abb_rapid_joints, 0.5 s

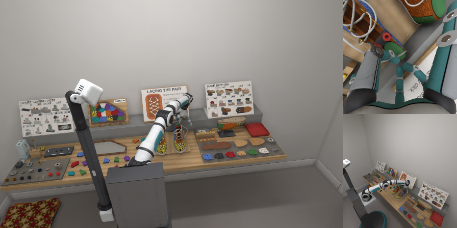R joints 31 61 42 21 78 -26, 729 -297 152, 16 31 -94, 98 -17 11, 13, tips 0 -15 133, 113 -37 129, 9 11 133, -9 11 132, -112 -36 129. Torso joints 693. Base. Camera -838 -131 1203, 85 -6 -53, -10 -99 -5
MoveAbsJ [30.7,61.1,42.4,20.5,78.5,-26.5], vmax, fine, tool0;
g_MoveTo 12.5;
Set_thumb [0.0,-14.5,132.8];
Set_index [112.9,-36.5,129.1];
Set_middle [8.5,11.3,132.7];
Set_ring [-8.5,11.2,132.3];
Set_little [-112.0,-36.2,129.3];
Set_torso [692.5];
Set_base [0.0,0.0,0.0];

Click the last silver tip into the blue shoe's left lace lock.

MoveAbsJ [29.8,61.6,43.3,20.0,77.0,-27.4], vmax, fine, tool0;
g_MoveTo 12.2;
Set_thumb [0.0,-14.6,132.7];
Set_index [112.9,-36.6,129.0];
Set_middle [8.6,11.4,132.6];
Set_ring [-8.6,11.4,132.2];
Set_little [-112.3,-36.2,129.1];
Set_base [0.1,0.0,0.0];
